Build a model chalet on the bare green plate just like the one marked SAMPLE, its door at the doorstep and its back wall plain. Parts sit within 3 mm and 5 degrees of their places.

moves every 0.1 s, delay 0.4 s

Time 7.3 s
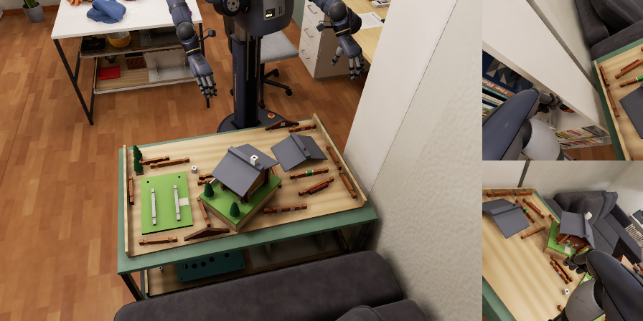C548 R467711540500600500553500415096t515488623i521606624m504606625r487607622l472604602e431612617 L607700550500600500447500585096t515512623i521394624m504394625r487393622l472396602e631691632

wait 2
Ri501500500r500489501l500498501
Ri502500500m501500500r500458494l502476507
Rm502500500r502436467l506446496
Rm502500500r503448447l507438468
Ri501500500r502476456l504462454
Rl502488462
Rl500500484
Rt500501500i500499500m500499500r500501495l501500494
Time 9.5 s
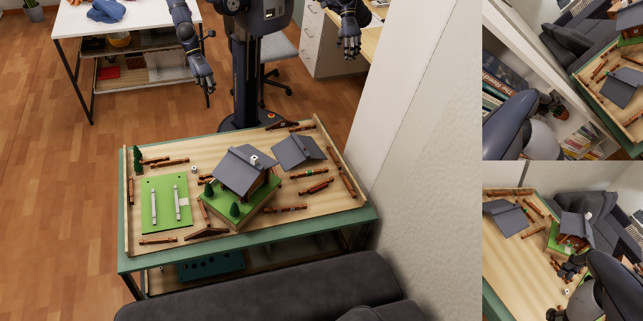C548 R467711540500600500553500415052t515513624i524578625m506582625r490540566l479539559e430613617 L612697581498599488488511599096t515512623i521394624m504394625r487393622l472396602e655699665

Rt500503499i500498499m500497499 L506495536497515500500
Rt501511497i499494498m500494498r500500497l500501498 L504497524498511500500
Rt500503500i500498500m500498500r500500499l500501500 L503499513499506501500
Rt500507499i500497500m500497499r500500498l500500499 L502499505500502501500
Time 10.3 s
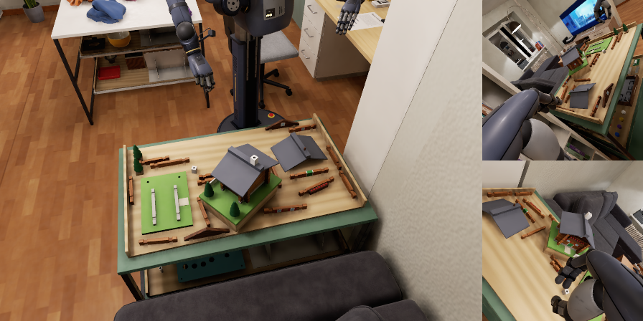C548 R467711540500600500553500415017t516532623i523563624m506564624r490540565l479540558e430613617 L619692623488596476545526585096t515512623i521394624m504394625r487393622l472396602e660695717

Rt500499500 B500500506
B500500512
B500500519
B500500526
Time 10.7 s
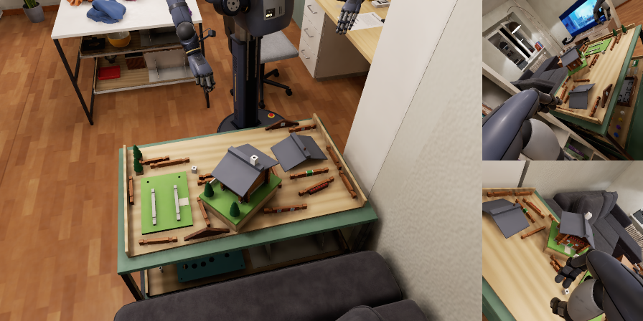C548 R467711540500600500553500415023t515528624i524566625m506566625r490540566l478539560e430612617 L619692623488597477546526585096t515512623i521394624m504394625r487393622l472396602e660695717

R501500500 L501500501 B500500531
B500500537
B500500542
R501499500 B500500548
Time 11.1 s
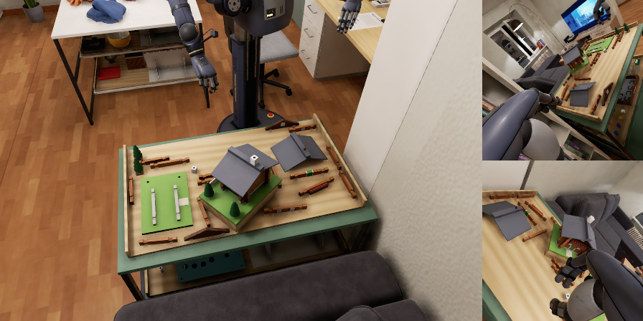C548 R472711538500600500555500417024t515527624i524566625m506566625r490540566l478539560e433612614 L621692626488597477543526587096t515512623i521394624m504394625r487393622l472396602e658695721

B500500552
B500500557
L500500501 B500500562
B500500567
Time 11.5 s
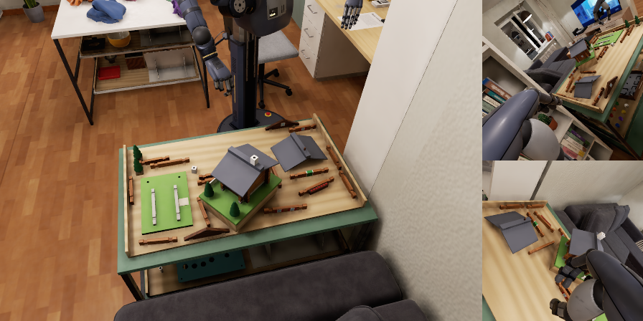C548 R488711533500600500564500423024t515527624i524566625m506566625r490540566l478539560e441612604 L626692637491597475533526591096t515512623i521394624m504394625r487393622l472396602e653694735

B500500570
R501500501 B500500573
B500500576
B500500579
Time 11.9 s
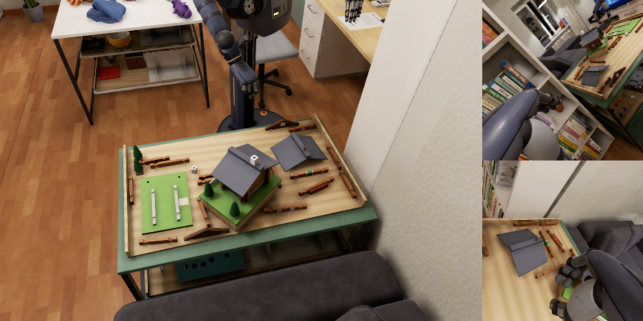C548 R514711529500600500576500435024t515527624i524566625m506566625r490540566l478539560e455612590 L633692654495597474517526595096t515512623i521394624m504394625r487393622l472396602e642694756

R500500500 B500500582
L500500501 B500500584
B500500585
B500500585
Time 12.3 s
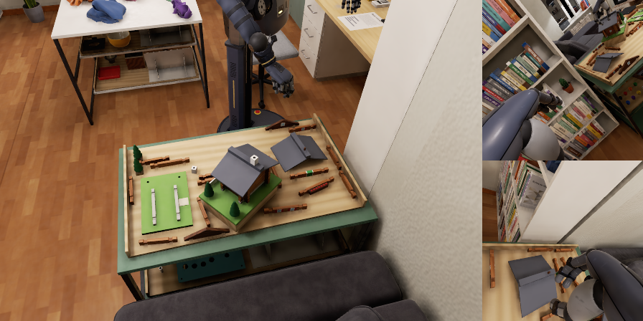C548 R547711529500600500588500453024t515527624i524566625m506566625r490540566l478539560e477612576 L636692678501597474496526596096t515512623i521394624m504394625r487393622l472396602e623694779

B500500586
B500500586
B500500586
B500500585
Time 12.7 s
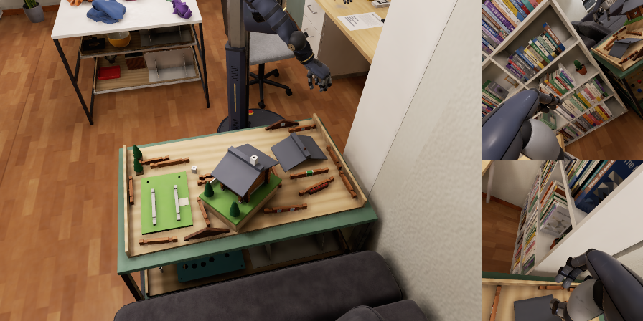C548 R580711537500600500596500473024t515527624i524566625m506566625r490540566l478539560e504612567 L634692701507597475475526593096t515512623i521394624m504394625r487393622l472396602e595694800

B500500584
B500500582
B500500579
B500500577
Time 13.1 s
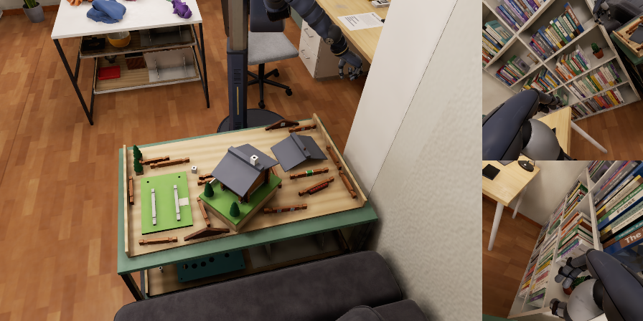C548 R615711555500600500600500499024t515527624i524566625m506566625r490540566l478539560e534612565 L625692728513597477452526584096t515512623i521394624m504394625r487393622l472396602e563694813

B500500574
B500500570
B500500566
B500500562
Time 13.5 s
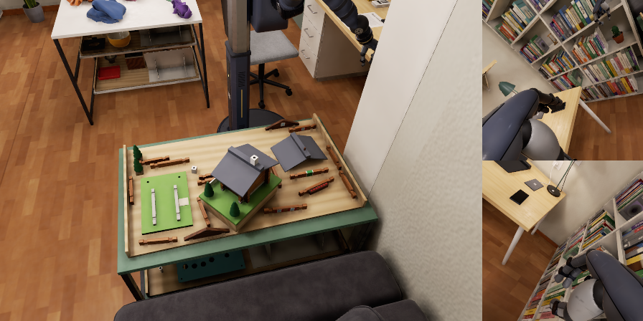C548 R643711581500600500597500524024t515527624i524566625m506566625r490540566l478539560e562612570 L610692751518596481433526569096t515512623i521394624m504394625r487393622l472396602e529694818

R500500499 B500500557
B500500552
L501500499 B500500548
R499500499 B500500542
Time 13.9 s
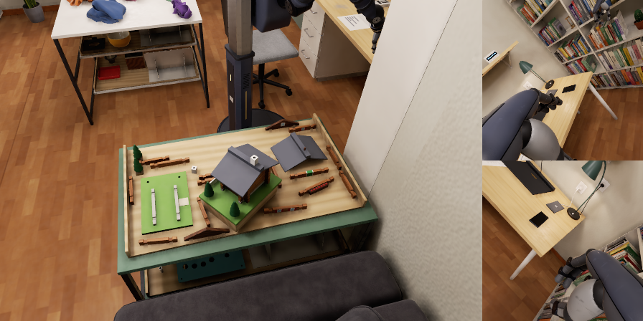C548 R662711609500600500590500544024t515527624i524566625m506566625r490540566l478539560e585612580 L593692767522596485420526553096t515512623i521394624m504394625r487393622l472396602e500694815

B500500536
B500500531
B500500525
B500500519
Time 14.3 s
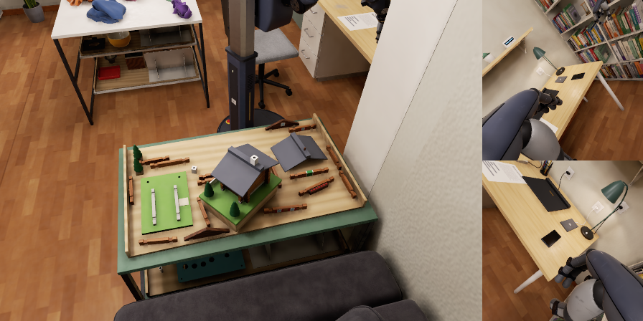C548 R672711632500600500581500559024t515527624i524566625m506566625r490540566l478539560e601612591 L578692777524596489412526539096t515512623i521394624m504394625r487393622l472396602e479694809

R500500499 B500500512
B500500506
B497500502
B489500500
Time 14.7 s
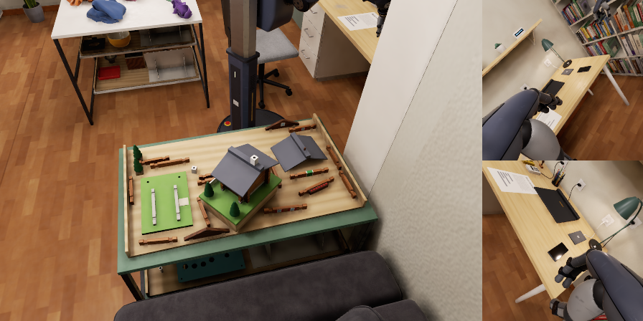C548 R676711647500600500574500567024t515527624i524566625m506566625r490540566l478539560e609612598 L568692782525596492408526529096t515512623i521394624m504394625r487393622l472396602e467694804

L500499499 B477500499
B466500499
B456500500
B448500500
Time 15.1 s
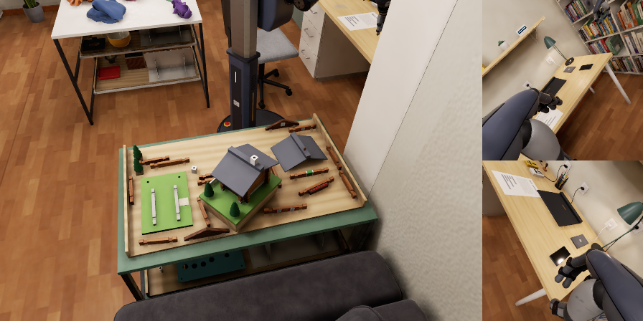C548 R677711652500600500572500569024t515527624i524566625m506566625r490540566l478539560e610612600 L564692783525597493407526526096t515512623i521394624m504394625r487393622l472396602e464694802

B442500499
B437500499
B434500500
B433500500
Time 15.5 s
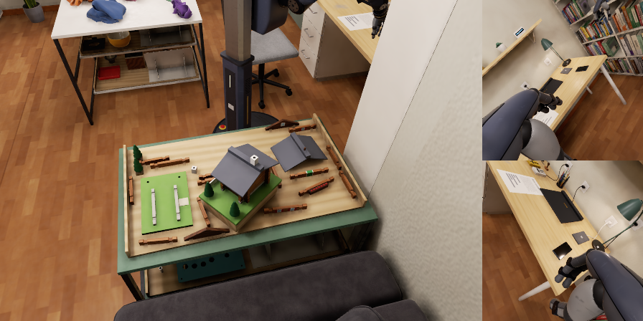C548 R670711644500600500572500569024t515527624i524566625m506566625r490540566l478539560e600612590 L557692775525597492407526527096t515512623i521394624m504394625r487393622l472396602e454695793

B434500500
B437500499
B443500500
B450500500
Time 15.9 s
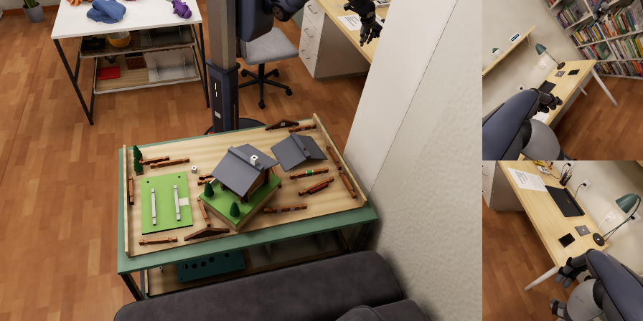C548 R648711624500600500572500569024t515527624i524566625m506566625r490540566l478539560e581612572 L536692755525597493407526527096t515512623i521394624m504394625r487393622l472396602e435695775

B459500500
B469500499
B480500500
hold
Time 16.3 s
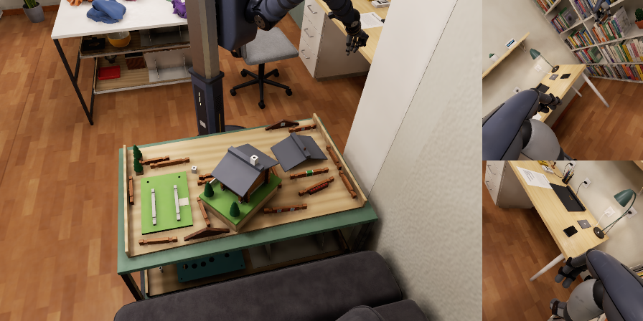C548 R630711606500600500572500569024t515527624i524566625m506566625r490540566l478539560e561612553 L518692737525596493407526527096t515512623i521394624m504394625r487393622l472396602e416695756

B499500496
B501500489
B500500480
R499499497 B500500472
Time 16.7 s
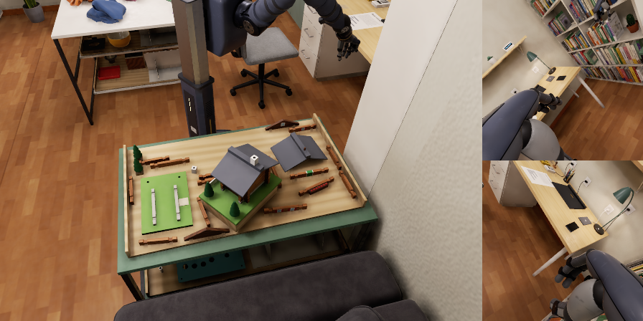C548 R618711594500600501572499569024t515527624i524566625m506566625r490540566l478539560e551612543 L505692725525596493407526527096t515512623i521394624m504394625r487393622l472396602e406695746

B500500463
L500500499500501500500 B500500456
R501501500 B500500449
L501500500 B500500443
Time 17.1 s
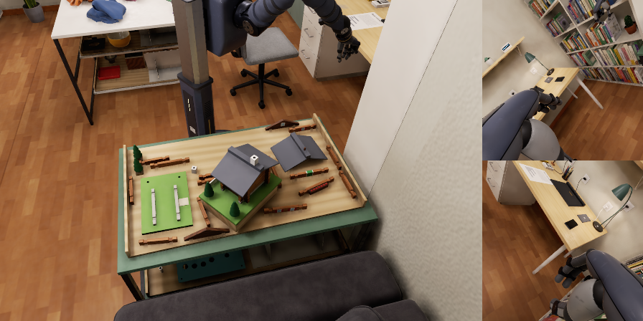C548 R617711591500600500574500567024t515527624i524566625m506566625r490540566l478539560e549612540 L509692725525597492408526529096t515512623i521394624m504394625r487393622l472396602e409695748

B500500436
R499499499 L500499499 B500500431
B500500427
B500500423
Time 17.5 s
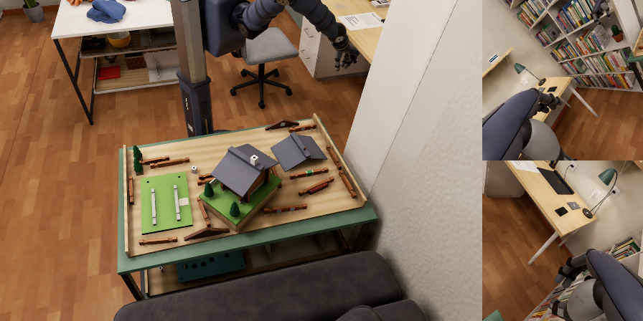C548 R611711571500600500582500557024t515527624i524566625m506566625r490540566l478539560e537612530 L521692719524596488413526542096t515512623i521394624m504394625r487393622l472396602e425695754

R500500500 B500500420
B500500418
R499500499 L500500499 B500500417
B500500417
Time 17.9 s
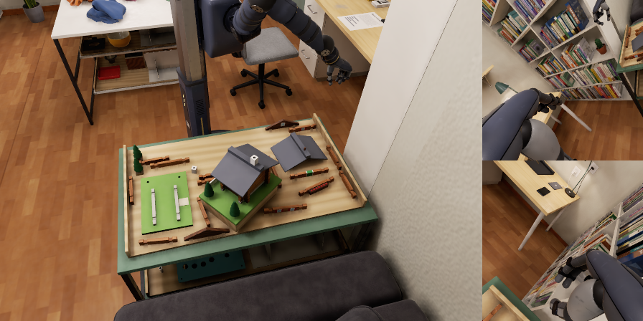C548 R598711543500600500592500539024t515527624i524566625m506566625r490540566l478539560e516613518 L539692706521597484423526558096t515512623i521394624m504394625r487393622l472396602e453695760

B500500417
B500500419
B500500421
B500500425
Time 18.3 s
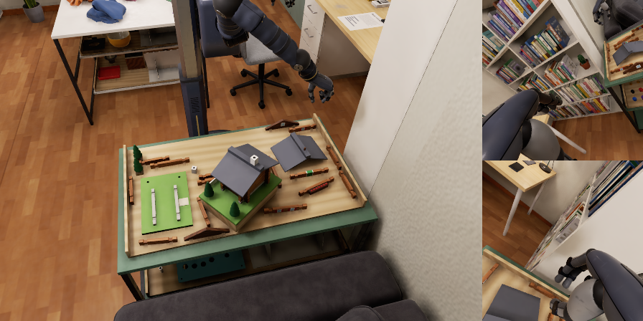C548 R574711514500600500599500516024t515527624i524566625m506566625r490540566l478539560e489613510 L557692686516597479440526575096t515512623i521394624m504394625r487393622l472396602e487695760

B500500429
B500500434
B500500439
R501500501 L499500501 B500500445
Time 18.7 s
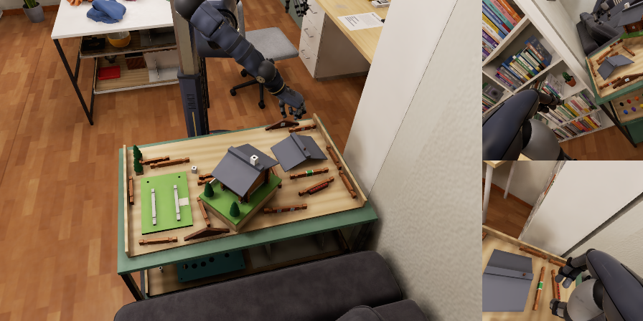C548 R544711492500600500600500491024t515527624i524566625m506566625r490540566l478539560e461613508 L570692662511597476460526588096t515512623i521394624m504394625r487393622l472396602e519695751

B500500453
L500500501 B500500460
B500500468
B500500476
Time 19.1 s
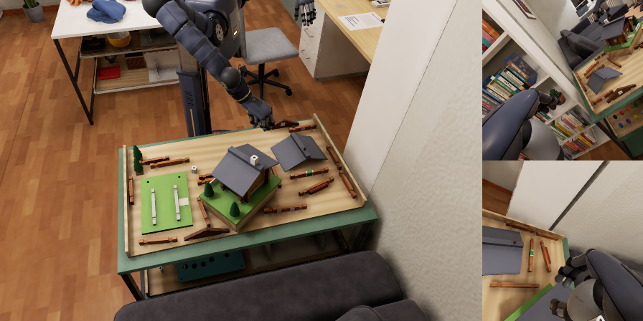C548 R516711479500600500596500471024t515527624i524566625m506566625r490540566l478539560e437613512 L575692641506597475478526594096t515512623i521394624m504394625r487393622l472396602e544695738

R501500500 L500500501 B500500485
R502499500 B500500493
hold
R500500501
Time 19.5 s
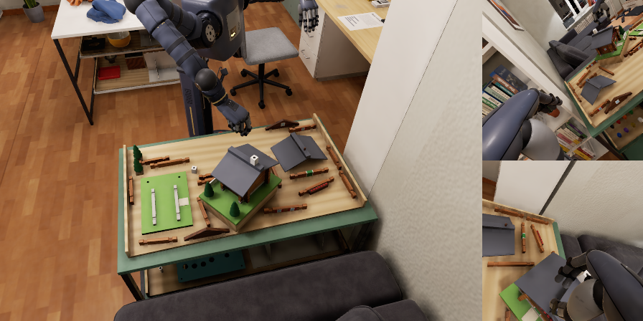C548 R499711474500600500592500460024t515527624i524566625m506566625r490540566l478539560e424613517 L576692629503597474489526596096t515512623i521394624m504394625r487393622l472396602e557695728

hold
hold
hold
hold
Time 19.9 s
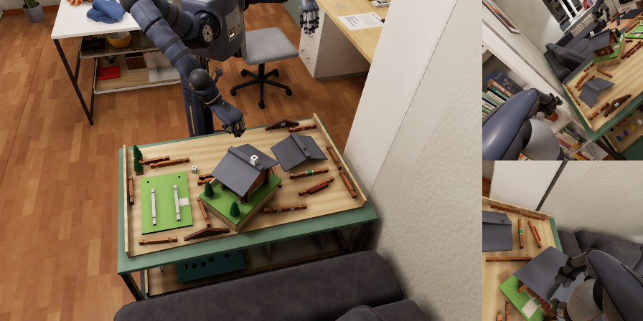C548 R494711473500600500590500457024t515527624i524566625m506566625r490540566l478539560e421612518 L577692625502597474493526596096t515512623i521394624m504394625r487393622l472396602e560695726

R502499498500500499500
R506498494499501497500
R511496489497502494500
R515494484496502491500
R519492478495503489500
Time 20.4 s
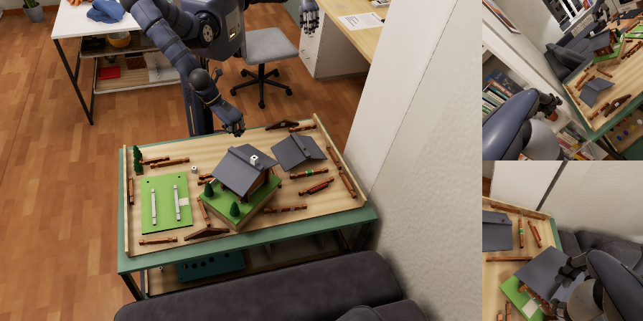C548 R494711474500600500590500457024t515527624i524566625m506566625r490540566l478539560e421612518 L576692625502597474493526596096t515512623i521394624m504394625r487393622l472396602e560695726

R521491472494505487500
R523489467493507485500
R523486461492509484500
R521485455492512483500e498528481
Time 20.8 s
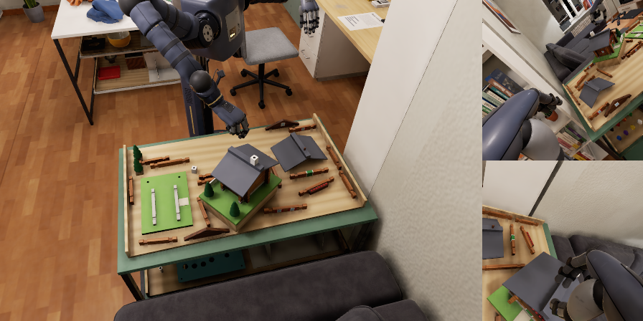C548 R499709469508600496589491455024t515527624i524566625m506566625r490540566l478539560e420615515 L577692625502596474493526596096t515512623i521394624m504394625r487393622l472396602e560695726

R517487451492515483500e496534480
R512489446492519485500e499537479
R506493443493522486500e502539479
R499501443495525489500e505543479
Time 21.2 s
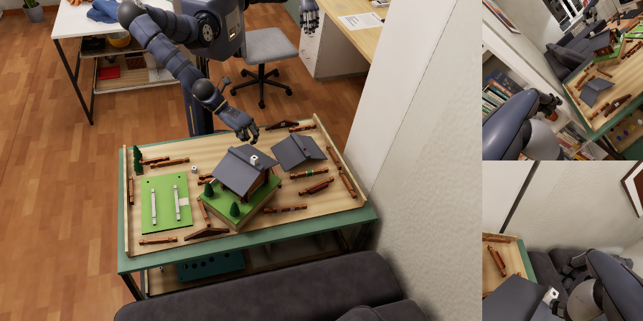C548 R509704454528595485580468449024t515527624i524566625m506566625r490540566l478539560e419624509 L577692625502596474493526596096t515512623i521394624m504394625r487393622l472396602e560695726

R494510447498525493500e508545480
R492515458498519501500e511535484
R492516469496511510500e512525488
R491516476495506516500e509524491
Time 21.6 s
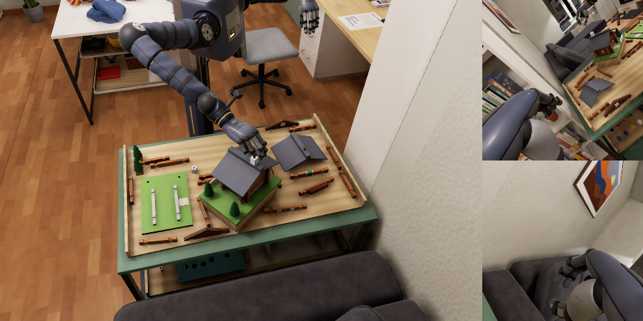C548 R514699431542584466554446435024t515527624i524566625m506566625r490540566l478539560e419639500 L576692625502596474493526596096t515512623i521394624m504394625r487393622l472396602e560695726

R489518478497504517500
R487522480499503518500
R485527482501503518500
R483530485504502518500
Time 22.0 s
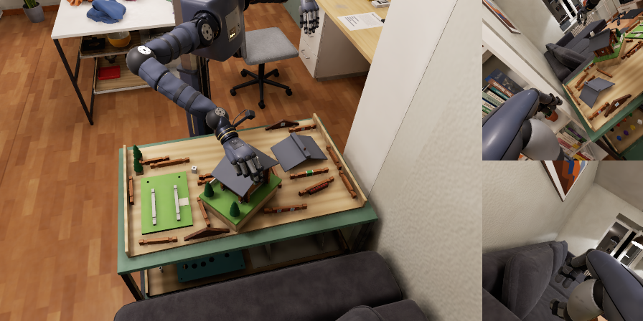C548 R511705411530583452536444425024t515527624i524566625m506566625r490540566l478539560e423653493 L577692625502597474493526596096t515512623i521394624m504394625r487393622l472396602e560695726

R481531488506501518500
R486517489504503512500
R492494487501509502500e508523499
R493480485500514495500e506524500
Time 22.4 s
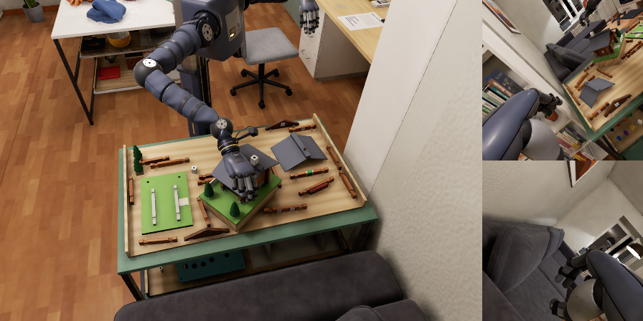C548 R504714402505587450546454424024t515527624i524566625m506566625r490540566l478539560e427663490 L577692625502596474493526596096t515512623i521394624m504394625r487393622l472396602e560695726

R486481486501516493500e506523500
R480483487501516493500e505522501
R474489489503517493500e504521502
R469494491504518493500e503520503
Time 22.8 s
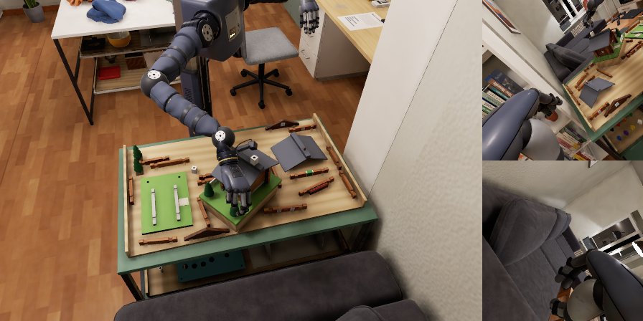C548 R498722398489589456549466420024t515527624i524566625m506566625r490540566l478539560e430673489 L576692625502597474493526596096t515512623i521394624m504394625r487393622l472396602e560695726

R466498494505517493500e502521504
R464503498507517493500e502519504
R463507501508516494500e501518505
R463510503508516495500e500515505
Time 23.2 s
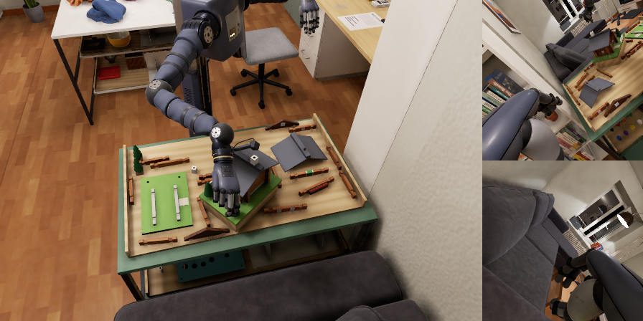C548 R490714392488592462522465409024t515527624i524566625m506566625r490540566l478539560e432682489 L577692625502596474493526596096t515512623i521394624m504394625r487393622l472396602e560695726

R464512504508515495500e500514505
R466513506508513495500e499513505
R469514508508512495500e499512505
R472513508507511496500e499511505
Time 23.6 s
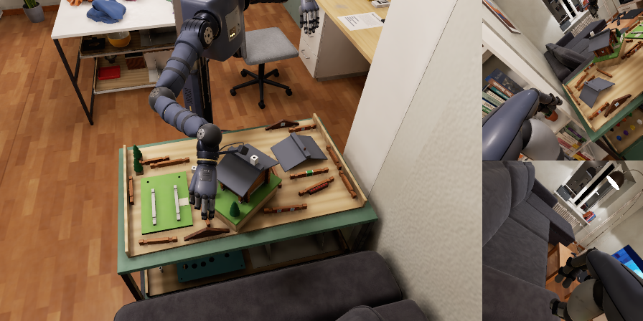C548 R476715391490596473497472404024t515527624i524566625m506566625r490540566l478539560e433691491 L577692625502597474493526596096t515512623i521394624m504394625r487393622l472396602e560695726

R474513508507510497500e499508504
R478512509506508497500e499508503
R483510508505507497500e499507503
R487508506504505498500e500505502
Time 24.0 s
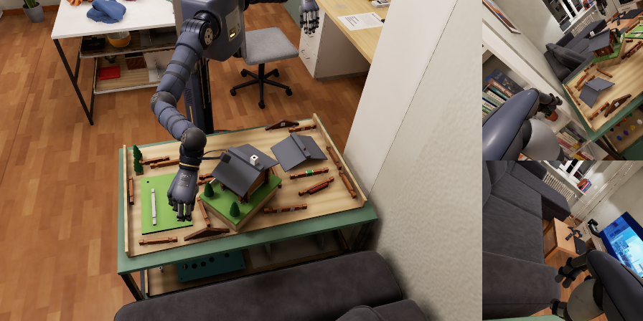C548 R460721394495599488473487405024t515527624i524566625m506566625r490540566l478539560e432697493 L577692625502597474493526596096t515512623i521394624m504394625r487393622l472396602e560695726

R490505504503504499500
R495503503
hold
R500500500
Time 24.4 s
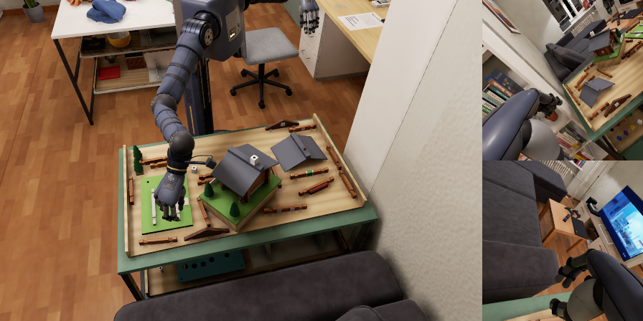C548 R450727398499600497461497408024t515527624i524566625m506566625r490540566l478539560e432701495 L577692625502597474493526596096t515512623i521394624m504394625r487393622l472396602e560695726

hold
hold
R494511503500497500500
R486523506500493500500
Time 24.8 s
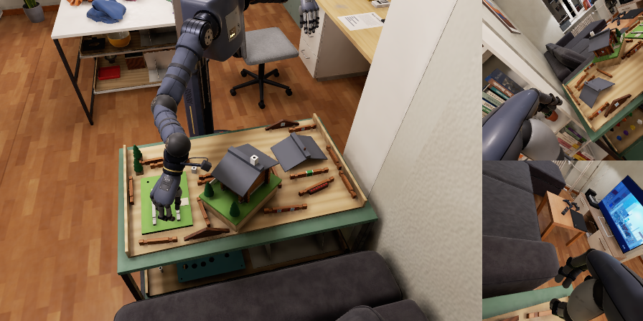C548 R448728400500600500458500409024t515527624i524566625m506566625r490540566l478539560e431702496 L577692625502597474493526596096t515512623i521394624m504394625r487393622l472396602e560695726

R478539510499487500500
R472548511497481500500
R467555510499477500500
R467556507501476500500
R473551502501480501500
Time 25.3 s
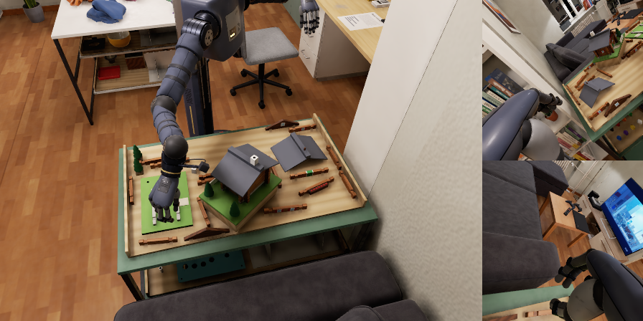C548 R446731400500600500461500408024t515527624i524566625m506566625r490540566l478539560e430705498 L577692625502597474493526596096t515512623i521394624m504394625r487393622l472396602e560695726

R480544499501486501500
R487532498501492500500
R493522500500496500500
R497510500
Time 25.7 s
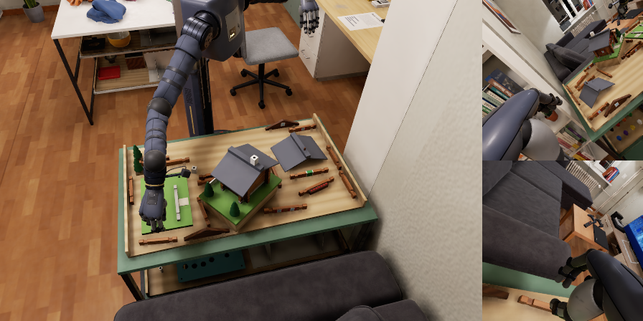C548 R432755405501600499493499400024t515527624i524566625m506566625r490540566l478539560e423715508 L576692625502596474493526596096t515512623i521394624m504394625r487393622l472396602e560695726

hold
hold
hold
R500506500
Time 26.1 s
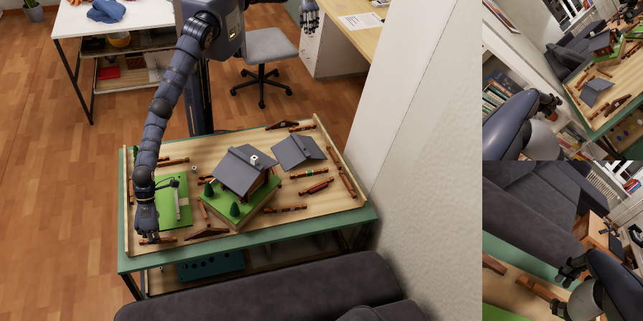C548 R426770405501600500508500400024t515527624i524566625m506566625r490540566l478539560e424714507 L577692625502597474493526596096t515512623i521394624m504394625r487393622l472396602e560695726

R500512500
R500515500
R500515500t500504500i500497500m500496500
R500512501t500505500i500496500
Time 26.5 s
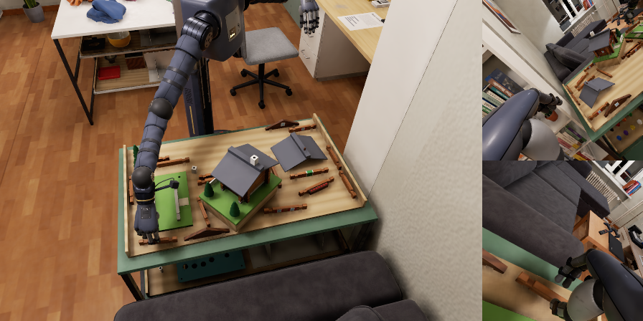C548 R425771405500600500508500400024t515527624i524566625m506566625r490540566l478539560e424714507 L577692625502597474493526596096t515512623i521394624m504394625r487393622l472396602e560695726

R500507500i500496500m500495500
R500503500t500504500i500496500m500495500
Rt500504500i500496500m500495500
Rt500504500i500496500m500495500
